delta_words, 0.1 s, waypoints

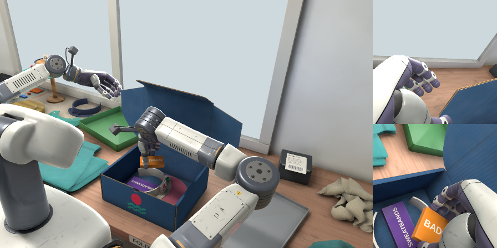R -105 594 819, 1 100 0, -16 0 99, 48, tips 15 14 124, 21 77 126, 4 77 125, -12 77 122, -28 90 109. L -249 452 1035, 73 57 -37, -45 0 -89, 45, tips 15 -16 124, 21 -77 125, 4 -77 126, -13 -77 122, -28 -80 109. Camera 739, 3 48 88, 100 -6 0

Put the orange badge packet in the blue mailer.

R left 30 down 23 away 13 ccw 4 close 14t500512499i500494499m500496500r499498500l500500500 L right 1 tipaway 0 close 1t500500500i500499500m500499499r500500500
